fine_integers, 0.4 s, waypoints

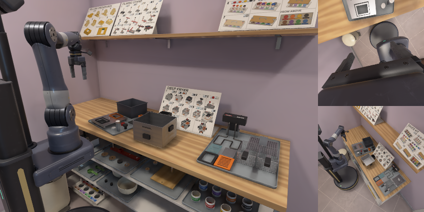R 294 184 378, 0 0 -100, 0 -100 0, 110. Base. Camera -357 -882 563, 78 55 -31, 58 -82 0
29439,18443,37817,31415,-2,-10,11000,0,0,0

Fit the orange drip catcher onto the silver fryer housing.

31255,18447,37150,31410,-1,-9,11000,0,0,0
